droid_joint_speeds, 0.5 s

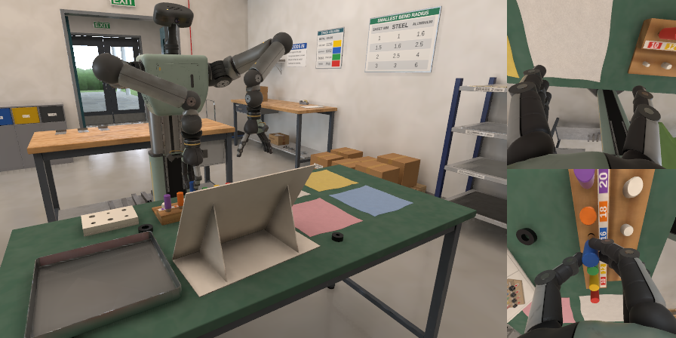R joints 96 19 -115 96 -67 3 -14, 513 -87 125, 0 -2 -100, -100 -1 0, 17, tips 0 -19 145, 23 5 146, 0 16 147, -23 78 145. L joints 124 40 -138 126 -56 7 -102, 427 230 195, 0 0 -100, 0 -100 0, 126, tips 0 76 145, 23 -74 147, 0 -74 147, -23 -74 147. Torso joints 828. Base. Camera 1600 -456 537, -82 48 -30, 50 86 0

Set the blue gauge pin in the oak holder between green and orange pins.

[-0.01, 0.00, 0.00, -0.01, 0.00, 0.00, -0.01, 0.98, 0.000, 0.000, 0.000, 0.000, 0.000, 0.000, 0.000, -0.002, -0.002, 0.000, 0.000, 0.000, 0.00, 0.00, 0.00, 0.00, 0.00, 0.00, 0.00, 0.00, 0.000, 0.000, 0.000, 0.000, 0.000, 0.000, 0.000, 0.000, 0.000, 0.000, 0.000, 0.000, 0.000, 0.000, 0.000, 0.000]
